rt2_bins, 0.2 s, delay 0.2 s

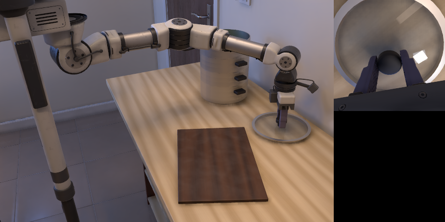R 840 -280 29, 1 -1 -100, -54 -84 0, 35. Base. Camera 94 -1033 644, 35 80 -48, 90 -43 -6

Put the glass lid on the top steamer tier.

0 127 130 152 128 128 128 200 128 128 128
